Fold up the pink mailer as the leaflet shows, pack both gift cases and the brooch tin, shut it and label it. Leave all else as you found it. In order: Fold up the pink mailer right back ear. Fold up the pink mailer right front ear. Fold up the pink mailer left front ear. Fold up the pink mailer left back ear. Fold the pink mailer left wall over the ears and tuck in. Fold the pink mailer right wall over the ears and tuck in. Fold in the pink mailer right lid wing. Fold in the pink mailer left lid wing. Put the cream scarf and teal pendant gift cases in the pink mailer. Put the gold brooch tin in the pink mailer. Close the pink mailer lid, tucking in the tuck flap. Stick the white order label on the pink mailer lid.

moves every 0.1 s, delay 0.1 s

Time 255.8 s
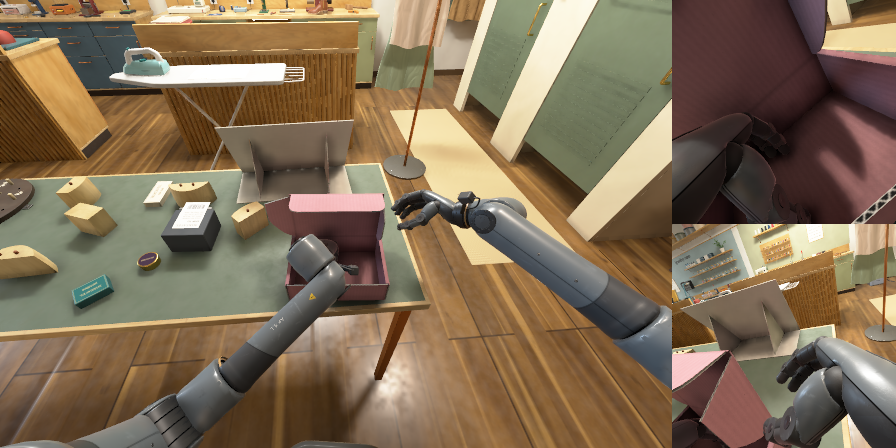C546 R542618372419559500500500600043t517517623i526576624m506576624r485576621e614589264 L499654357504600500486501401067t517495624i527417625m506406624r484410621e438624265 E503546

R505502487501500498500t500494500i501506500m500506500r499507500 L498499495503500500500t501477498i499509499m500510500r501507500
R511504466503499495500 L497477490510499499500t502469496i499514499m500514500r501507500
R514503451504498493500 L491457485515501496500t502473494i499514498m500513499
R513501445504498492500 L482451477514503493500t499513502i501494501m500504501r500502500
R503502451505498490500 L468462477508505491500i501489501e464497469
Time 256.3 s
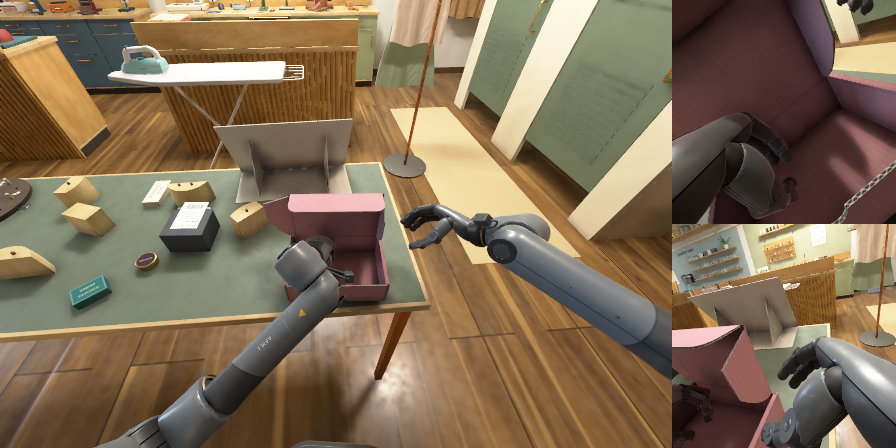C546 R548619353425567502498494600054t517511623i527582624m506582624r484583621e622582246 L495639350510598517485518403026t518467621i526429624m506421624r484418621e430625254 E503546

R495504471504498492500 L469480486502505492500t499520503m500498501
R495503492 L485494496499503496500
hold
hold
hold
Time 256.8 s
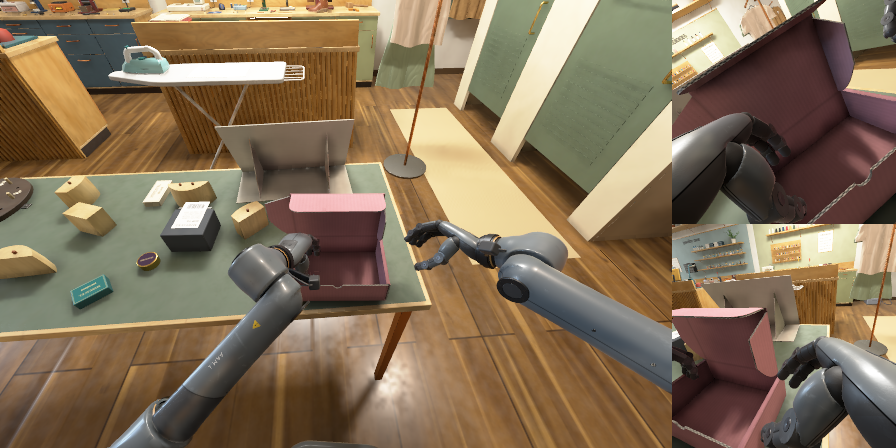C546 R547620345430572503496491600054t517511623i527582624m506582624r484583621e624580240 L487633346518597517482520404051t517487624i527419625m506419625r484418621e422624248 E503546

hold
hold
hold
hold
hold
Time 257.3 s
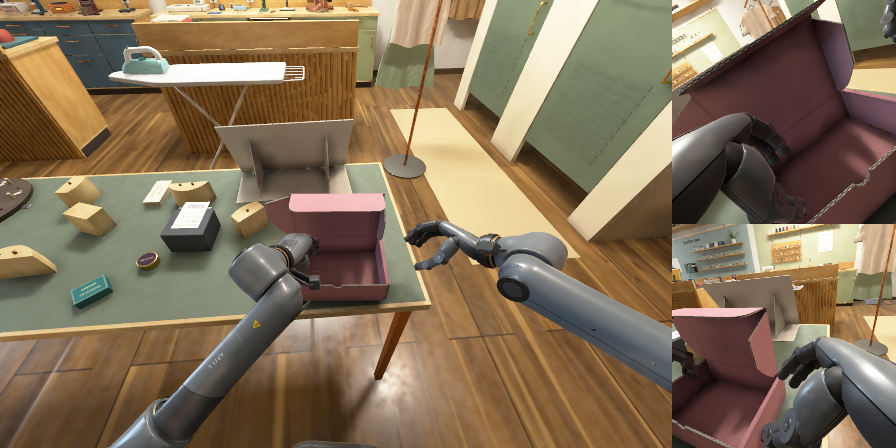C546 R547620345430572503496491600054t517511623i527582624m506582624r484583621e624580240 L487633346518597517482520404051t517487624i527419625m506419625r484418621e423624248 E503546

hold
R496501492502500497500 L489496496499502498500
R492502484504499494500 L477493493498504495500
R482504480506499489500 L463491490495507491500
R474506481509499486500 L453492492491509488500
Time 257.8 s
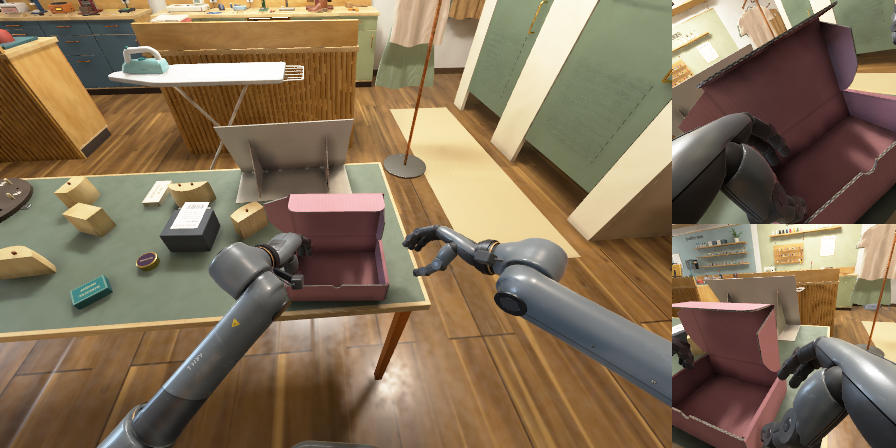C546 R543622340437578507494487599054t517511623i527582624m506582624r484583621e622584236 L478631344526596512478518404051t517487624i527419625m506419625r484418621e415621244 E503546

R470507483510499485500 L451492508490508489500
R469507488509499484500 L455492527491506492500
R465508498507500483500 L458493538492506493500
R460508508505502482500 L460494540492505493500
R456508513503503482500 L461494541491504493500
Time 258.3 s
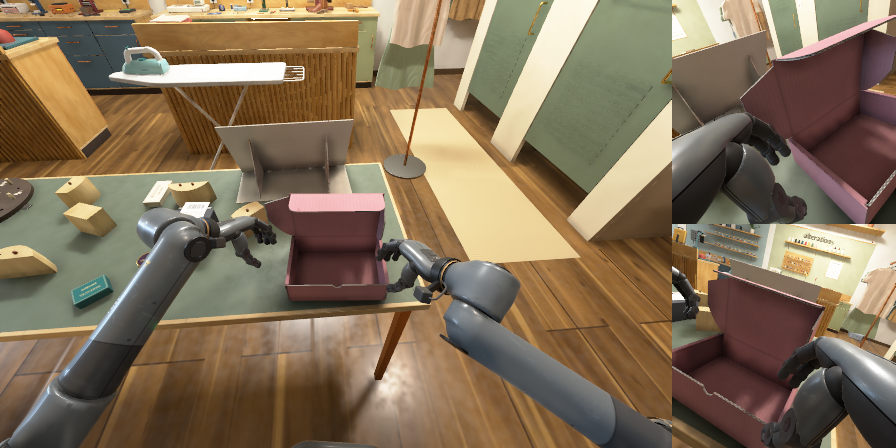C546 R526626337464591519488476596054t517511623i527582624m506582624r484583621e608605241 L454627357541591491468506406052t517487624i527419625m506419625r484418621e402612256 E503546

R456508516503503482500 L463495539492504492500
R458511517502503482500 L476496534495499490500
R463515519501502483500e460508547 L491499528496492488500
R477525525496501489500e470501537 L500501524497488486500
R492536529490500495500t500498500i500502500m500502500r500502500e480498525 L503502523498487486500
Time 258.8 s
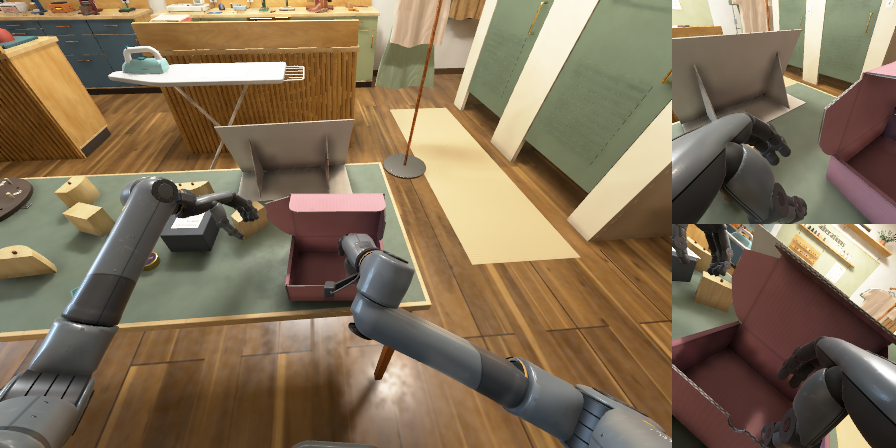C546 R507635348494598519486480597054t517511623i527582624m506582624r484583621e587613266 L445626375559579485474502403052t517487624i527419625m506419625r484418621e405608272 E503546

R499543522486500498500t500492500i501508500m500508500r499507500e485498516 L505503523498487487500
R501544512486500499500e488499510 L506502523498487487500
R502537504491500499500e493501504 L505502522498487486500
R502527500496500500500 L504502520498488487500
R501514500 L502501512499492492500
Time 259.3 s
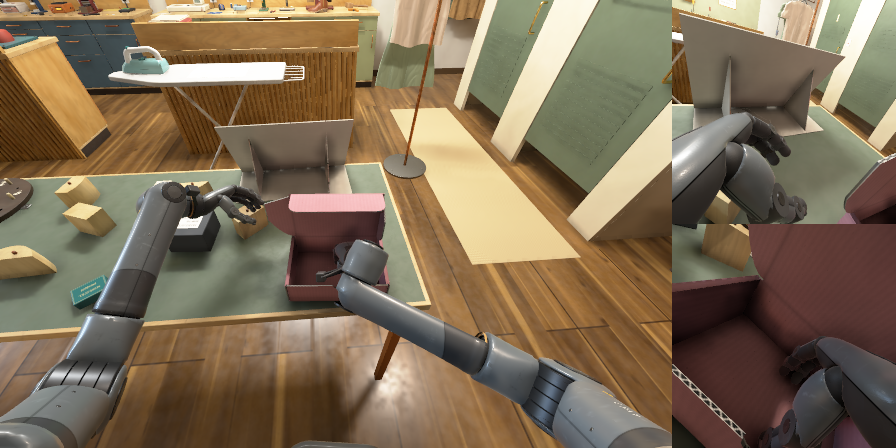C546 R506653354497600501485499599070t517503623i527590624m506589624r484590621e581613272 L448626388580561499498500400052t517487624i527419625m506419625r484418621e412611276 E503546

Rm500501501 L501501504
R502512499499500500500t500501501
hold
hold
Rt501502501m500502502
hold
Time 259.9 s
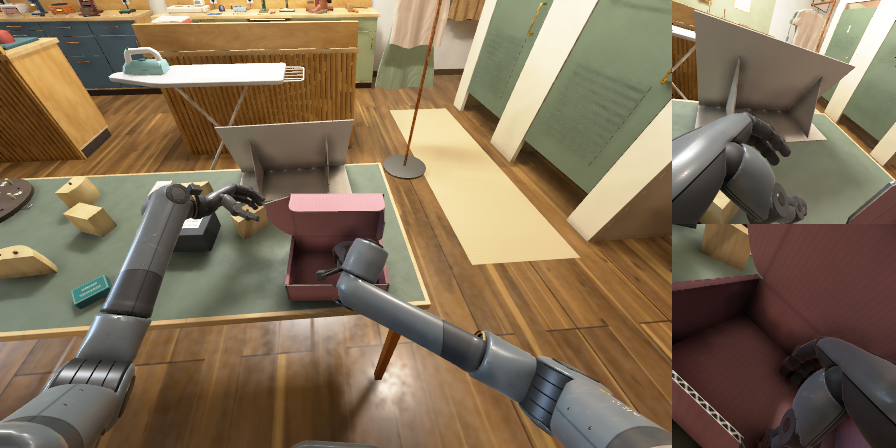C546 R506653355497600500485499599070t517503624i527590624m506589624r484590621e581612273 L448626389581559501501500400052t517487624i527419625m506419625r484418621e413611276 E503546

Rt501503500 L500501502
Rm500503502 L499502503
Rt500502500i500498500m500501500
Rt500505500i500497500m500499500
Rt500504500
Rt500503501i500500501m500500501
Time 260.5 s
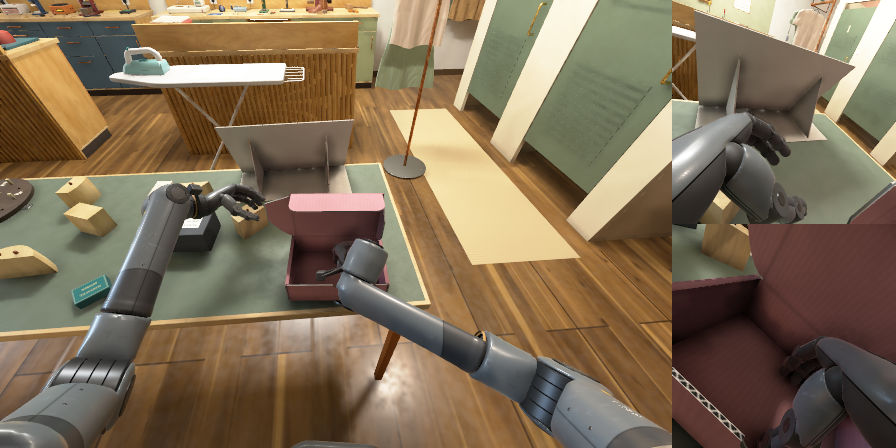C546 R506653355497600500485499599069t517503623i527588624m506589624r484590621e581612273 L448626390581559501501500400052t517487624i527419625m506419625r484418621e413611276 E503546

R501513498t500503500 L507503502
R501515498t500502500i500501500 L520506502
R501516498 L529509503
R502516498 L530510503500501500500
Rt501502501i500501500m500501501 L524509497
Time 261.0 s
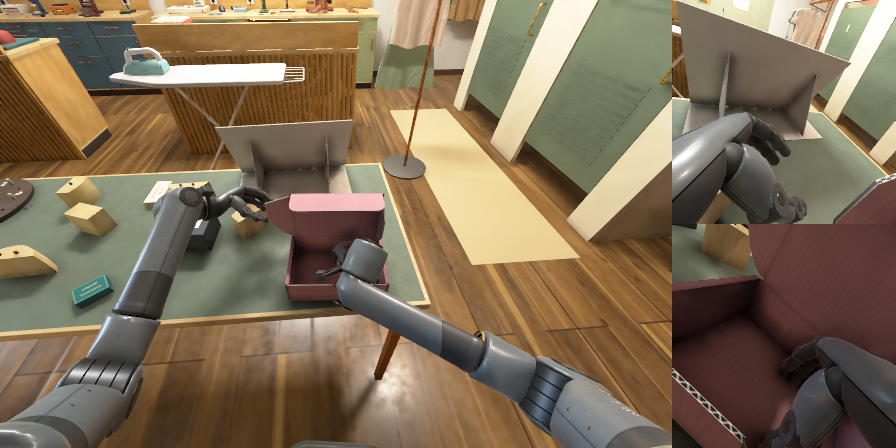C546 R506653355497600501485499599070t516502623i527588625m506589624r484590621e581613273 L457628390581559501500500400052t517487624i527419625m506419625r484418621e417613277 E503546

L513507487
L505505480
Rt501502500 L503504478
L506503479499500500500
L511500481t499504500
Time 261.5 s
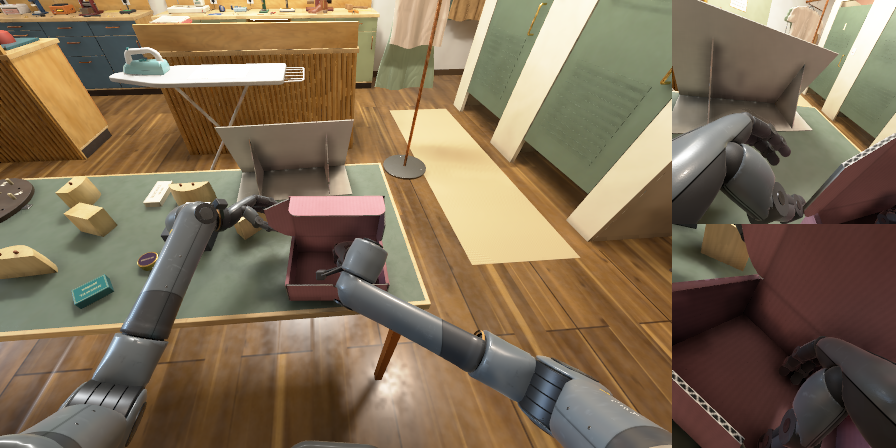C546 R506653355497600500485499599070t516502623i527589625m506588624r484590621e581613273 L463630380581559501500501400048t517483624i527419625m506419625r484418621e417618266 E503546

L515497484t499506500
L518495487t500508500
L521493490
L522491495t502508500
L523490500
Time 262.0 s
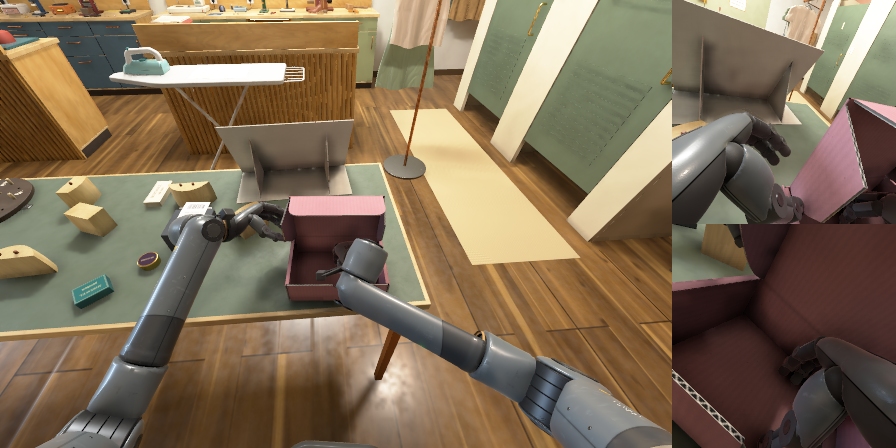C546 R506653355497600501485499599071t516502623i527589625m506588624r484590621e581613273 L470628372581559500500500400051t515487623i527419625m506419625r484418621e419620261 E503546

L522490504
L517491505t502495501i500505500m500505500r500505500
L509495505
L503500504t501494500i500505500m500505500r500505500
L502501504t501495500i500505500m500505500r500505500
